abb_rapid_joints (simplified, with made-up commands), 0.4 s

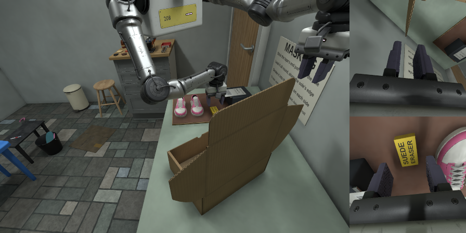R joints 34 10 -87 101 35 -93 118, 280 57 74, 0 0 -100, -50 -86 0, 58. L joints 76 -7 -54 42 52 -102 -56, 665 -22 365, 0 0 -100, -99 10 0, 24. Torso joints 685. Base. Camera 796 -522 564, -68 42 -60, 58 81 -9
T_ROB_R: MoveAbsJ [34.4,9.9,-86.7,101.5,35.2,-93.2,118.5], v10, fine, tool0;
T_ROB_R: g_MoveTo 58.0;
T_ROB_L: MoveAbsJ [75.5,-6.5,-54.4,42.4,52.2,-102.1,-55.8], v10, fine, tool0;
T_ROB_L: g_MoveTo 23.6;
Set_torso [684.7];
Set_base [0.0,0.0,0.0];

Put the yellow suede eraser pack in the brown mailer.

T_ROB_R: MoveAbsJ [32.4,9.7,-88.0,93.9,32.9,-86.2,115.2], v150, fine, tool0;
T_ROB_R: g_MoveTo 31.0;
T_ROB_L: MoveAbsJ [75.6,-6.5,-54.4,42.3,52.2,-102.1,-55.8], v10, fine, tool0;
